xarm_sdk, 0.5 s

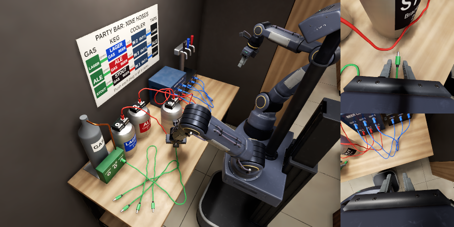R 276 -332 1163, 25 -5 -97, -21 -98 0, 31. L 457 131 814, 24 -44 -86, -88 -48 0, 31. Base. Camera 106 814 1759, 36 -64 -68, -86 -50 1
right.set_servo_cartesian([276.1, -332.1, 1162.7, 179.9, -14.8, -11.9])
right.set_gripper_position(238)
left.set_servo_cartesian([456.9, 131.1, 813.7, 179.8, -30.2, -61.1])
left.set_gripper_position(238)
base.move(0.0, 0.0, 0.0)

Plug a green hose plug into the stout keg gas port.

right.set_servo_cartesian([276.4, -332.0, 1162.6, 179.9, -14.7, -11.9])
left.set_servo_cartesian([458.8, 126.7, 801.1, 179.8, -30.2, -61.0])
base.move(-0.1, 0.0, 0.0)
